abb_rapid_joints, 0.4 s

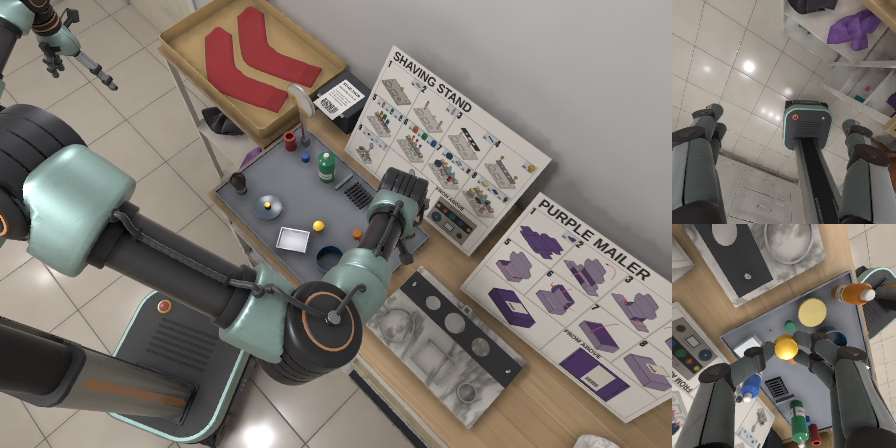R joints -21 62 85 64 -68 -135, 324 -565 143, -2 2 -100, -64 77 2, 17, tips 0 -17 144, 12 17 146, -12 16 146. L joints 14 -1 92 -1 -106 90, 491 230 189, 0 0 -100, 0 -100 0, 126, tips 0 75 145, 12 -74 147, -12 -74 147. Torso joints 918. Base. Camera -39 -587 1032, 39 14 -91, 33 -95 0
T_ROB_R: MoveAbsJ [-20.9,61.6,85.4,64.3,-67.8,-134.7], vmax, fine, tool0;
T_ROB_R: g_MoveTo 17.0;
T_ROB_R: Set_thumb [0.0,-17.3,144.1];
T_ROB_R: Set_index [11.5,17.3,146.0];
T_ROB_R: Set_middle [-11.5,16.3,146.0];
T_ROB_L: MoveAbsJ [14.3,-1.0,91.9,-1.0,-106.3,90.0], vmax, fine, tool0;
T_ROB_L: g_MoveTo 126.1;
T_ROB_L: Set_thumb [0.0,75.1,145.5];
T_ROB_L: Set_index [11.5,-74.1,146.5];
T_ROB_L: Set_middle [-11.5,-74.1,146.5];
Set_torso [918.2];
Set_base [0.0,0.0,0.0];

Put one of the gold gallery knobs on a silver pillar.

T_ROB_R: MoveAbsJ [-21.4,64.8,70.8,73.9,-63.0,-157.1], vmax, fine, tool0;
T_ROB_R: g_MoveTo 2.2;
T_ROB_R: Set_thumb [0.0,6.0,132.6];
T_ROB_R: Set_index [11.5,-1.9,138.5];
T_ROB_R: Set_middle [-11.5,-2.5,137.8];
T_ROB_L: MoveAbsJ [14.3,-0.9,91.9,-0.9,-106.2,90.0], vmax, fine, tool0;
Set_base [0.0,0.1,0.0];
